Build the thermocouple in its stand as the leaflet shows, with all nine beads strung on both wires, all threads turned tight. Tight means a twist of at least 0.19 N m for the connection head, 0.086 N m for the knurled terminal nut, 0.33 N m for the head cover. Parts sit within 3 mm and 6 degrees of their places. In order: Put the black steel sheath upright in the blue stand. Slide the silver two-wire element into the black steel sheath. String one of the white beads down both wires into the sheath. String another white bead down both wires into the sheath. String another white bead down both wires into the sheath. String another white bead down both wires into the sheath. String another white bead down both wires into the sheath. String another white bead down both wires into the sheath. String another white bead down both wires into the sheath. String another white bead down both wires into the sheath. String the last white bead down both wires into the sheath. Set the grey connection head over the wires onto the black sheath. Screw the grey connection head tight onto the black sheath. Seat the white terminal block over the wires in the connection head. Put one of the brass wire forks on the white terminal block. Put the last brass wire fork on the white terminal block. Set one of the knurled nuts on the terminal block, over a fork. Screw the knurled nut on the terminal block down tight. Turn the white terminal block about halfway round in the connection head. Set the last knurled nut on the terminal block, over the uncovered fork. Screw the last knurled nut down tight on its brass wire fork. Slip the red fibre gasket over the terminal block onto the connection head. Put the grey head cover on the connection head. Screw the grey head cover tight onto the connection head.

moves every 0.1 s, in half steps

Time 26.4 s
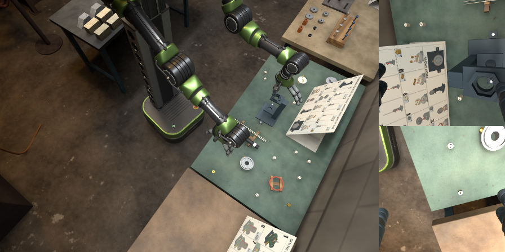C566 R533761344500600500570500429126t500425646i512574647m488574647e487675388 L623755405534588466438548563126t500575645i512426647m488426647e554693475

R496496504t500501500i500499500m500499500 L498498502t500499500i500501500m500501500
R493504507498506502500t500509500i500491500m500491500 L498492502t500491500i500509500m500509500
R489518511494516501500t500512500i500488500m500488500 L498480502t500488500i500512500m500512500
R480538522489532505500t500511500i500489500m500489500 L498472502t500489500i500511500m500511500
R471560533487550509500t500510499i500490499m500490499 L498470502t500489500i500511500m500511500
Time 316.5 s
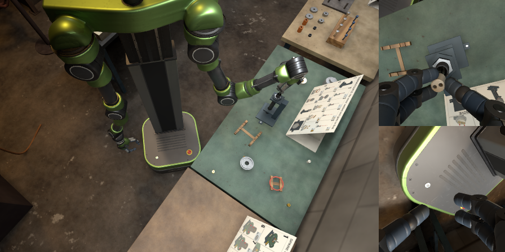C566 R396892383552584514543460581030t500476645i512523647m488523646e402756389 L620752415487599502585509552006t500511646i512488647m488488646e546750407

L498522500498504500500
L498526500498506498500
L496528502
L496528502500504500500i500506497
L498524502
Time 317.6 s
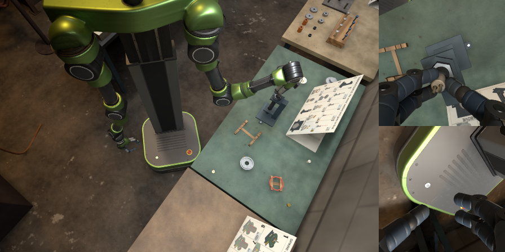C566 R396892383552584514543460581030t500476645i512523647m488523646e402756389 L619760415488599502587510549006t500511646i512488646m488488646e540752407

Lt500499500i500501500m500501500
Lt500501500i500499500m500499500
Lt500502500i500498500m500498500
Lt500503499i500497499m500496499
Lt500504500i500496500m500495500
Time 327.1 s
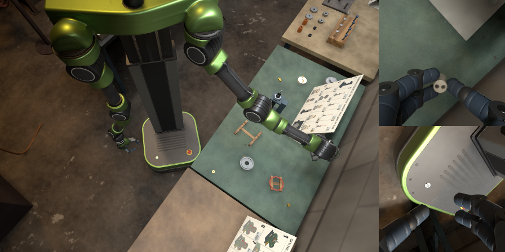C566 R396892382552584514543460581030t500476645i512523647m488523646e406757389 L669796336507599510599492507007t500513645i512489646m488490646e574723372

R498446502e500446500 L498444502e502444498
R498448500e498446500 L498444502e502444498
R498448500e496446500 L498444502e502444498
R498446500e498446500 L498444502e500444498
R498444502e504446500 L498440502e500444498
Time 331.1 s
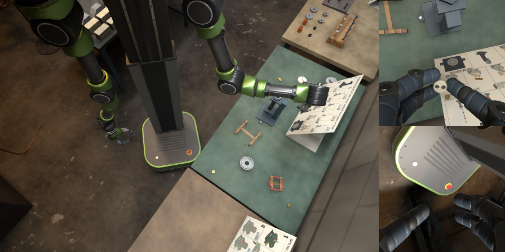C566 R396847382552584514543460581030t500476645i512523647m488523646e402711389 L636745389500599511576492564006t500513645i512490646m488490647e542706398

L417486629502448502500
L429488612502456500500
L441492593502464500500
L460500564502474502500
L474506542
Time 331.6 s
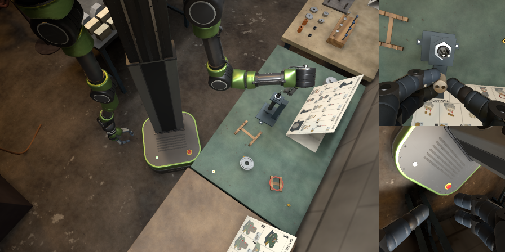C566 R396847383552584514543460581030t500476645i512523647m488523646e402711389 L622743410497599511554492584006t500513645i512490646m488490647e532709404

L486508523500492502500t500498500i500502500
L491506513
hold
L498500504502500500500t500497499i500502499m500503499
hold
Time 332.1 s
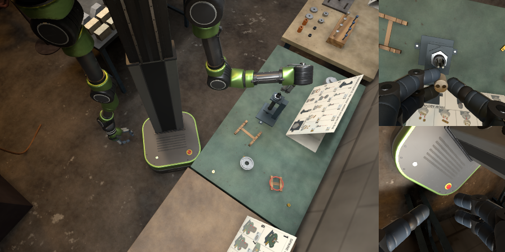C566 R396847382552584514543460581030t500476645i512523647m488523646e402711389 L620745413495599511551493586007t500514646i512490646m488490647e531709405

hold
hold
L494508503496502498500
L491518507494504495500
L487526509492506495500
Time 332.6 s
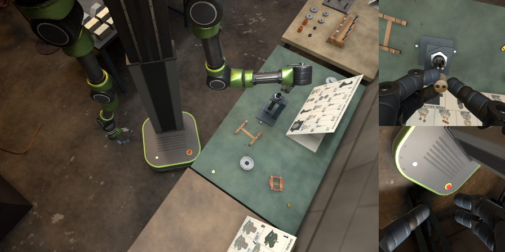C566 R396847382552584514543460581030t500476645i512523647m488523646e402711389 L620746414496599511551493586007t500514646i512489646m488490647e530710405

L487526509492506495500
L491522507494506497500
L493518505
L498516504
L498514502
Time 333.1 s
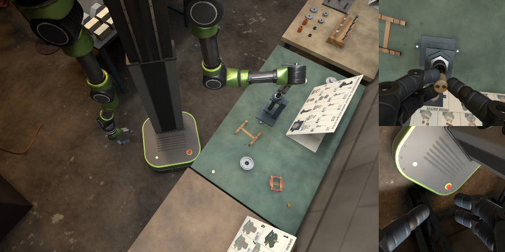C566 R396847382552584514543460581030t500476645i512523647m488523646e402711389 L619751415498600507554495584007t500514646i512489646m488490647e526710406

L500514502
L498518500500502500500
L498522500500506500500
L498526500500510500500
L498528502500510498500
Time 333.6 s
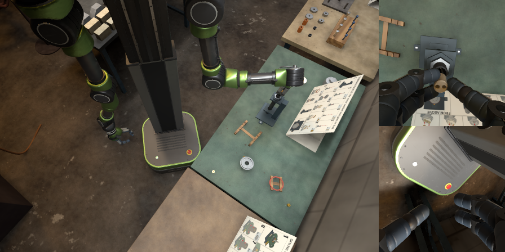C566 R396847382552584514543460581030t500476645i512523647m488523646e402711389 L619755415498600507556495583007t500514646i512489646m488490647e525710407

L498526502
L498524502
L498520500500502500500
L500514500
hold
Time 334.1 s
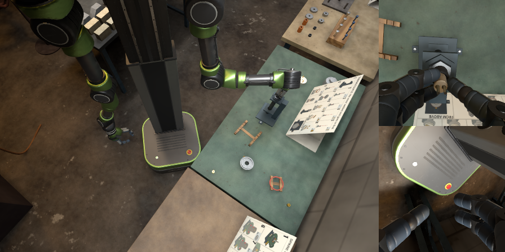C566 R396847382552584514543460581030t500476645i512523647m488523646e402711389 L619760415499600507559495580007t500514646i512489646m488490647e523711407

hold
Lt500496498
Lt500495498
Lm500503499
Lt500497499m500502499
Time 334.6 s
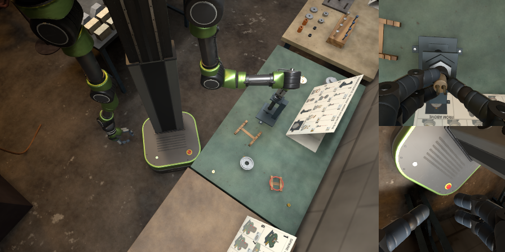C566 R396847382552584514543460581030t500476645i512523647m488523646e402711389 L619760415499600507560495580006t500513645i512489646m488490647e524711407

Lt500501500i500501500m500501500
Lt500502500i500499500m500499500
Lt500503500i500497500m500497500
Lt500504500i500495500m500495500
Lt500505500i500493500m500491500
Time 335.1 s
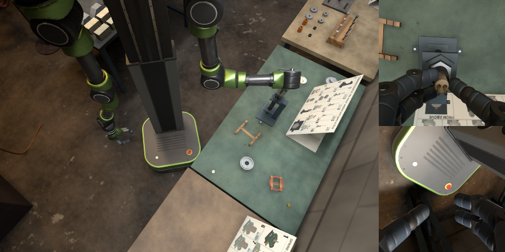C566 R396847382552584514543460581030t500476645i512523647m488523646e402711389 L619760415499600507559495580011t500517645i512487646m488490646e524711407

Lm500490501
Lt500502500m500490501
L498488502t500506500i500492500m500490500
L498472502t500514500i500485500m500485500
L499462486500502500500t500522500i500477500m500479500
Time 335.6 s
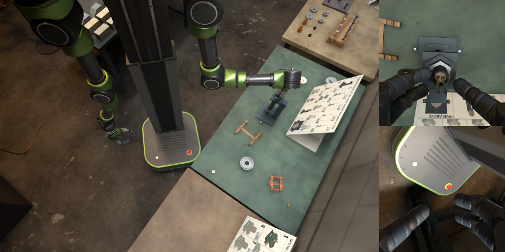C566 R396847382552584514543460581030t500476645i512523647m488523646e402711389 L619760415499600507560495580027t500523645i512479646m488477646e524711407

L504464460500506500500t500526500i500473500m500475500
L505486426498512500500t500524500i500475500m500476500
L502520396498516500500m500484500
L490548374498518500500
L473564367496518500500
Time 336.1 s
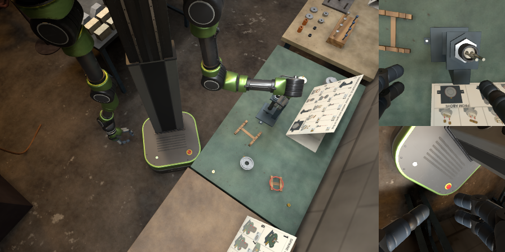C566 R396847382552584514543460581030t500476645i512523647m488523646e402711389 L619759400500600507566495575092t500555646i512446647m488446647e525710405

L453568367496518500500
L436570371494516499500
L424568374494516499500
L417568377494516501500
L415568379494516501500
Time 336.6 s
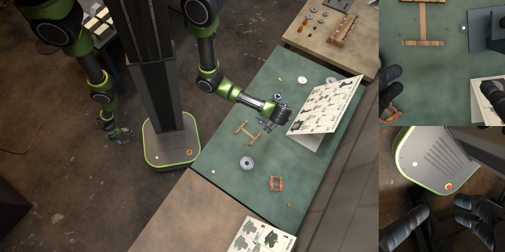C566 R396847382552584514543460581030t500476645i512523647m488523646e402711389 L607773372501600505574496567093t500556646i512445646m488445647e520711403

L413568381494516501500
L413568381494518501500
L413568381494520501500
L415570383496520502500
L418572390496520502500
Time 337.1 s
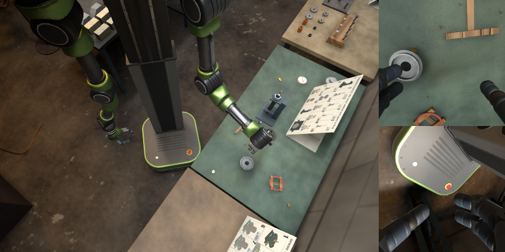C566 R396847382552584514543460581030t500476645i512523647m488523646e402711389 L591786350501600502582498558093t500556646i512445646m488445647e519711399

L431576407496516502500
L448578431496512502500
L468570457
L482554478
L493536493498502500500
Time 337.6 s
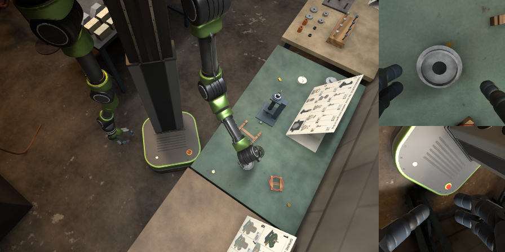C566 R396847382552584514543460581030t500476645i512523647m488523646e402711389 L579803333500600501587500550093t500556646i512445646m488445647e523709390

L496520500
L500510500
hold
hold
hold
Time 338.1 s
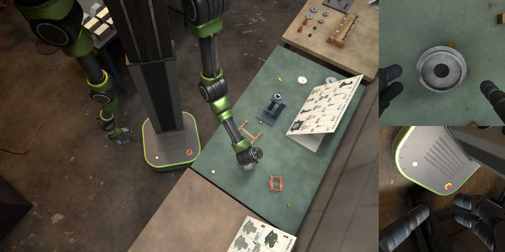C566 R396847382552584514543460581030t500476645i512523647m488523646e402711389 L579806332500600500587500549093t500556646i512445646m488445647e524708388

hold
hold
hold
L500498504
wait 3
L500512502
L500526504
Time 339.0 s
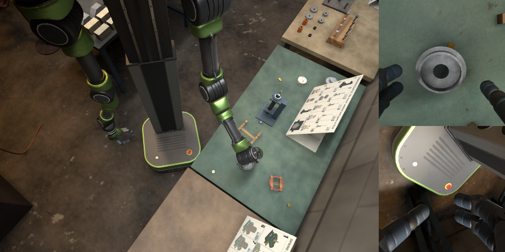C566 R396847382552584514543460581030t500476645i512523647m488523646e402711389 L579806333500600500587500549093t500556646i512445646m488445647e524708388

L500538504
L500542502
L500540502
L500534502
L500522502
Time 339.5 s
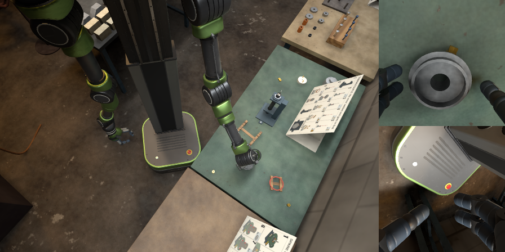C566 R396847382552584514543460581030t500476645i512523647m488523646e402711389 L579815333500600500587500549093t500556646i512445646m488445647e527707383

hold
hold
Lt500496500i500505500m500504500
Li500506500
Lt500495500m500504500
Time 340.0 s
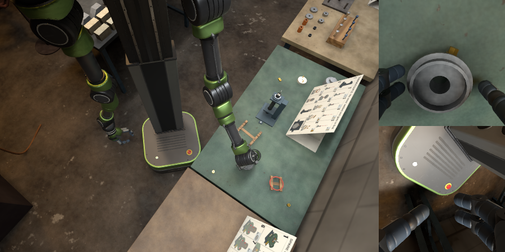C566 R396847382552584514543460581030t500476645i512523647m488523646e402711389 L579816333500600500587500549087t500553646i512449646m488448647e528706381

Lt500495500i500506500m500505500
Lt500495500i500506500
Lt500495500i500506500m500505500
Lt500495500i500506500m500505500
Lt500495500i500500501m500505500
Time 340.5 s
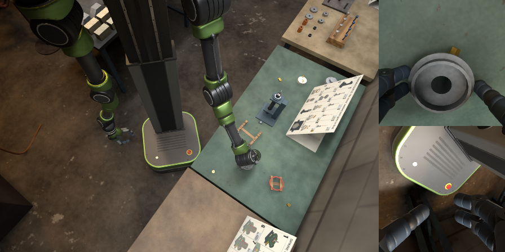C566 R396847382552584514543460581030t500476645i512523647m488523646e402711389 L579816333500600500587500549074t500546646i512455646m488455647e528706381

Lt500500499i500499500m500505500
Lt500501500m500501500
Lt500492500i500507500m500506500
Lt500482498i500514499m500512499
Lt500475496i500519498m500518498
Lt500477496m500518498
Lt500477496i500521497m500520497
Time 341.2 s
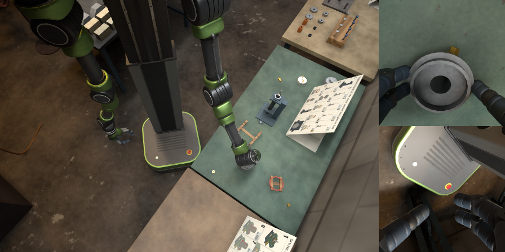C566 R396847382552584514543460581030t500476645i512523647m488523646e402711389 L579816333500600500587500549070t500543645i512456647m488457647e528706381

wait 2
L500484502
L500468500
L501446486
L503430470
L510416441
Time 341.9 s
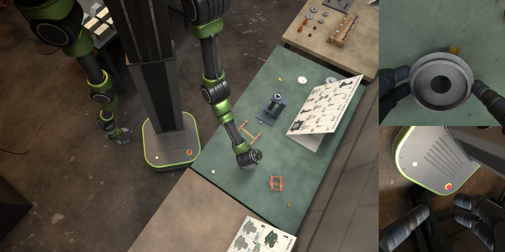C566 R396847382552584514543460581030t500476645i512523647m488523646e402711389 L579810332500600500587500549069t500543645i512456647m488457647e526707385

L514412419
L517408403
L518410399
L517418407
L514430421
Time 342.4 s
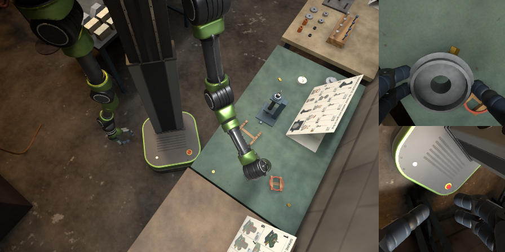C566 R396847382552584514543460581030t500476645i512523647m488523646e402711389 L583791312501600500587499549069t500543645i512456647m488457647e529703374

L510446443
L506460460
L504476478
hold
hold
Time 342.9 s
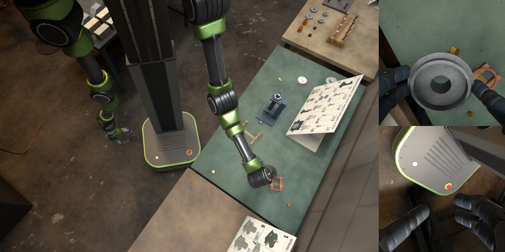C566 R396847382552584514543460581030t500476645i512523647m488523646e402711389 L584783304500600500587500549069t500543645i512456647m488457647e532700368

hold
hold
B499501500
B496504500
B491508500
B487513500
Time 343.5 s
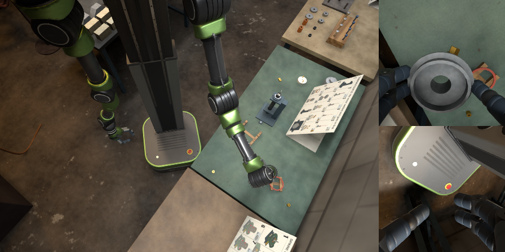C566 R396847383552584514543460581030t500476645i512523647m488523646e403711391 L585783304500600500587499549069t500543645i512456647m488457647e533700370

B482518501
B478522501
B474526501
B470530500
B466533500
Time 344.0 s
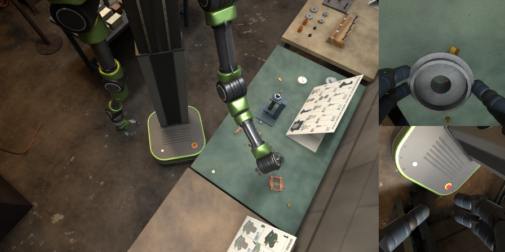C566 R407847399552584514543460581030t500476645i512523647m488523646e413711406 L596783321500600500587500550069t500543645i512456647m488457647e544700385

L500498502 B463536501
B461539502
B458542501
B455544501
B453546501
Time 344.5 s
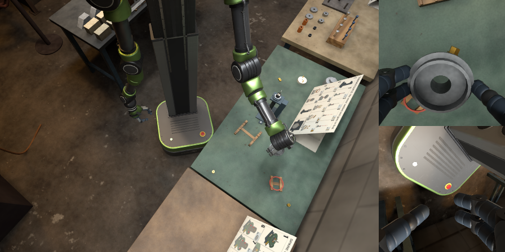C566 R425847425552584514542460581030t500476645i512523647m488523646e431711432 L614783347500600500587500550069t500543645i512456647m488457647e562700411

B451548501
B450549501
B449550501
B449551502
B449551502
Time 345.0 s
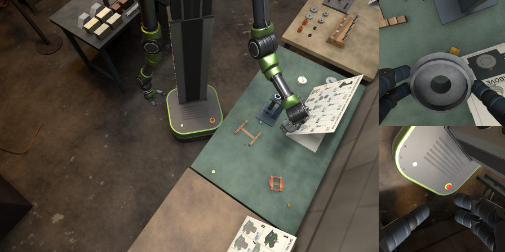C566 R447847457552584514542460582030t500476645i512523647m488523646e453711464 L637783380500600500586500550069t500543645i512456647m488457647e584700444

B449550501
B450549501
B451548501
B453546501
B455545501
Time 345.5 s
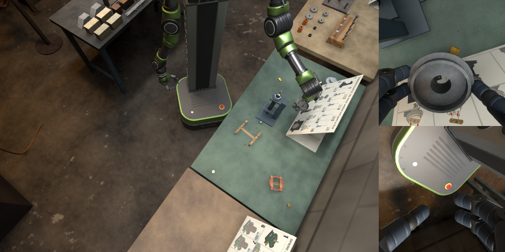C566 R469847489552584515542460582030t500476645i512523647m488523646e475711495 L659783413500600500586500551069t500543645i512456647m488457647e605700476

B457543501
B460540501
B463536501
B466533501
B469530501
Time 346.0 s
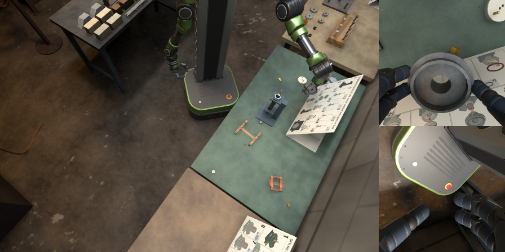C566 R485847512551584515541461582030t500476645i512523647m488523646e492711521 L675783437500600500586500551069t500543645i512456647m488457647e622700502

B473526501
B478522500
B482518500
B486514500
B491510500
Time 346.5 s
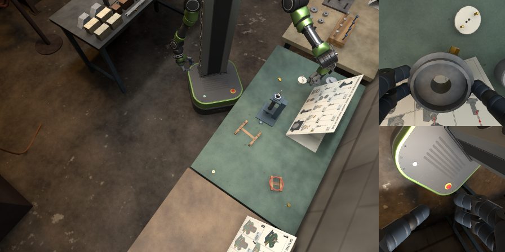C566 R495847528551584515541461582030t500476645i512523647m488523646e501711534 L685783453500600500586500551069t500543645i512456647m488457647e631700516

B495505500
hold
hold
hold
hold
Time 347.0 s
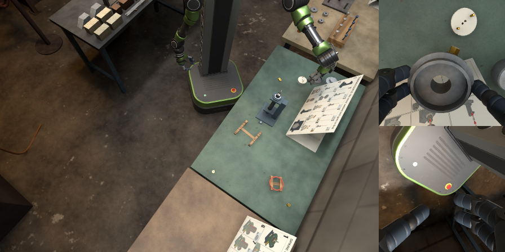C566 R496847529552584515541460582030t500476645i512523647m488523646e502711536 L686783454500600500586500551069t500543645i512456647m488457647e632700517

hold
hold
L488488497500492500500
L475478488500480500500
L458460474500458500500
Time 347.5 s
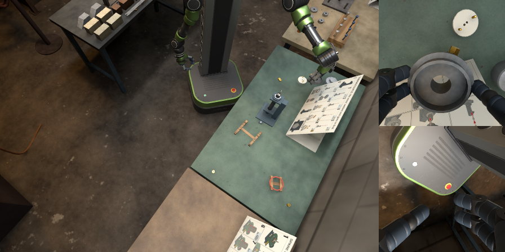C566 R496847529552584515541460582030t500476645i512523647m488523646e502711536 L685782453500600500584500555069t500543645i512456647m488457647e632700517

L445450469500440500500
L437442466496422500500
L437442466488416499500
L442450472472422497500
L450456479454430496500
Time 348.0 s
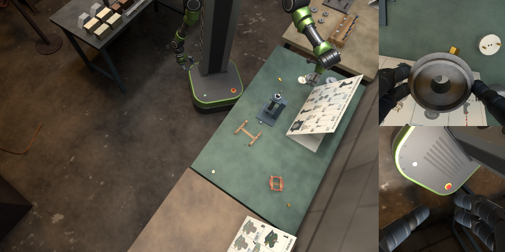C566 R496847529552584515541460582030t500476645i512523647m488523646e502711536 L673772446503600493547504588069t500543645i512456647m488457647e630698512

L451458485442428496500
L449456483436422500500
L448454481439410512500
L448454477444400523500
L450456475454392536500
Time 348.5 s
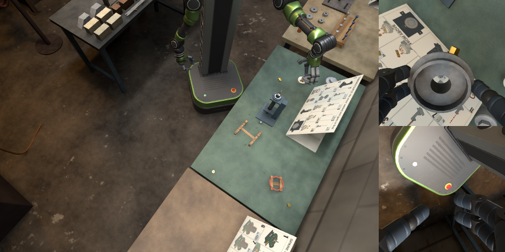C566 R496847529552584515541460582030t500476645i512523647m488523646e502711536 L664764441515591461498540592069t500543645i512456647m488457647e623706528

L450456473465388545500
L452456473481388554500
L452454473492388560500
L453452471508390563500
L451452469522394562500
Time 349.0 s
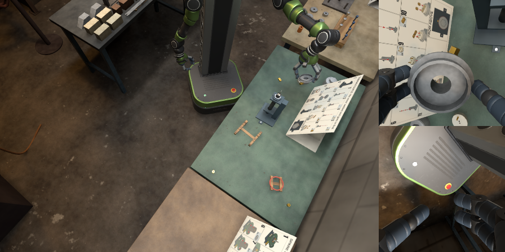C566 R496847529552584515541460582030t500476645i512523647m488523646e502711536 L653754435519590461417536543069t500543645i512456646m488457646e623706528

L447450463541398558500
L444448460551400551500
L438446458544396540500
L434448459530390527500
L425452461515382515500
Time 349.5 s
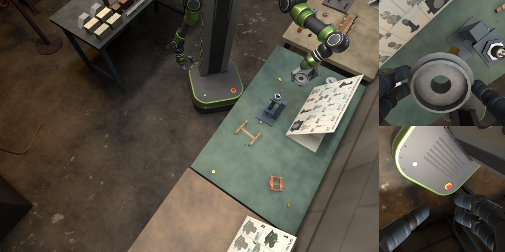C566 R496847529552584515541460582030t500476645i512523647m488523646e502711536 L642745428504600495401503484069t500543645i512456646m488457646e627699514

L418454458503378508500
L408466453500376504500
L405480447498382502500
L412506451496398502500
L430528459496418500500
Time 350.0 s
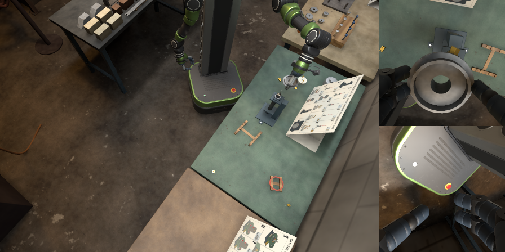C566 R496847529552584515541460582030t500476645i512523647m488523646e502711536 L625738418500600501448501415069t500543645i512456646m488457646e618701515

L456538474496446500500
L477536488498470500500
L492524497
L498514502
L500506504498498500500
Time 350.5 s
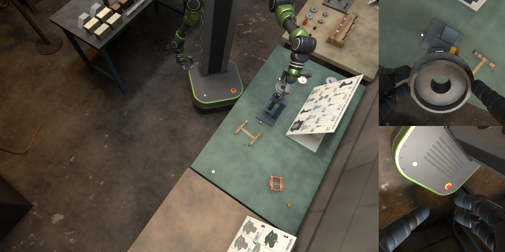C566 R496847529552584515541460582030t500476645i512523647m488523646e502711536 L617745413500600500477500403069t500543645i512456646m488457646e614702516

hold
hold
L500498502
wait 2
L505502507500496498500
L509508509502494498500
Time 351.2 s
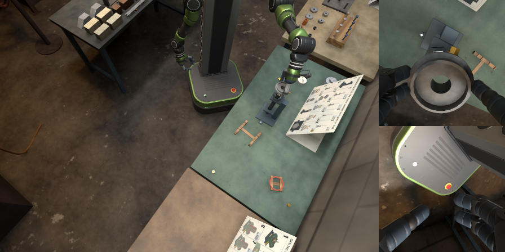C566 R496847529552584515541460582030t500476645i512523647m488523646e502711536 L617746414500600499478499402069t500543645i512456646m488457646e614702517

L511520511502494498500
L509528509502494498500
L505536507
L502538502
L500536502
